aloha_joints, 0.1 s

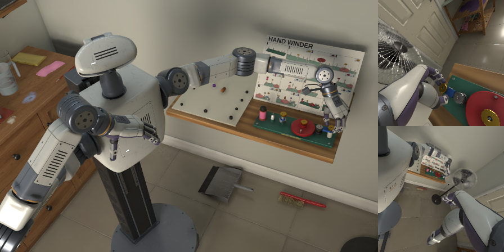R joints -67 130 126 118 -48 89 -172, 298 -117 458, -1 0 -100, 18 98 0, 96, tips 15 -12 123, 21 106 124, 4 106 125, -13 107 122, -28 104 102. L joints 33 77 -31 56 107 -61 -51, 503 669 67, -1 1 -100, -96 29 1, 31, tips 15 -24 124, 24 -70 126, 6 -70 126, -10 -40 65, -22 -39 58. Torso joints 694. Base. Camera 935 -440 1186, -55 46 -70, 70 71 -9
[0.579, 1.338, -0.546, 0.985, 1.859, -1.059, -0.895, 0.32, 0.015, -0.024, 0.124, 0.024, -0.070, 0.126, 0.006, -0.070, 0.126, -0.010, -0.040, 0.065, -0.022, -0.039, 0.058, -1.162, 2.265, 2.201, 2.061, -0.846, 1.546, -3.006, 1.00, 0.015, -0.012, 0.123, 0.021, 0.106, 0.124, 0.004, 0.106, 0.125, -0.013, 0.107, 0.122, -0.028, 0.104, 0.102, 0.694, 0.000, 0.000, 0.000]

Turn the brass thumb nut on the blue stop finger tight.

[0.448, 1.462, -0.598, 1.209, 1.731, -0.782, -0.341, 0.32, 0.015, -0.024, 0.124, 0.024, -0.071, 0.126, 0.006, -0.070, 0.125, -0.010, -0.040, 0.066, -0.021, -0.039, 0.059, -1.162, 2.265, 2.200, 2.060, -0.847, 1.547, -3.007, 1.00, 0.015, -0.012, 0.123, 0.021, 0.106, 0.124, 0.004, 0.106, 0.125, -0.013, 0.107, 0.122, -0.028, 0.104, 0.102, 0.694, 0.000, 0.000, 0.000]
